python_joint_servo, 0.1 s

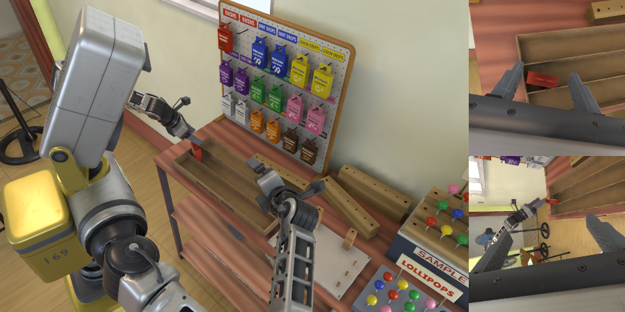R joints 72 73 -65 122 -56 46 -151, 405 -125 356, 23 85 -47, 26 -52 -81, 110. L joints 87 84 -114 120 45 -39 51, 436 355 130, 58 -6 -81, -11 -99 0, 66. Torso joints 476. Base. Camera 57 -579 1002, 36 61 -70, 85 -52 -1
right.servo_j([1.260, 1.269, -1.131, 2.131, -0.984, 0.798, -2.636])
right.gripper.move(0.110)
left.servo_j([1.514, 1.467, -1.995, 2.088, 0.786, -0.684, 0.897])
left.gripper.move(0.066)
torso.move(0.476)
base.move(0.000, 0.000, 0.000)

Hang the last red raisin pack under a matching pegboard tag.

right.servo_j([1.261, 1.268, -1.132, 2.129, -0.984, 0.799, -2.635])
left.servo_j([1.484, 1.450, -2.002, 2.067, 0.740, -0.662, 0.944])
